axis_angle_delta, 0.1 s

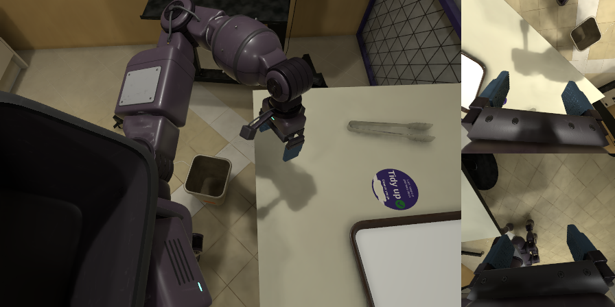R 626 -372 976, 0 0 -100, 0 -100 0, 94. L 541 323 957, -4 -18 -98, -48 87 -14, 94. Camera 467 -10 1537, -6 46 -89, 100 1 -7

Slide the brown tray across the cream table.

right position: 0.0 0.0 0.0
left position: 2.8 -3.4 -1.7; rotation: -0.31 0.13 0.94 9.0
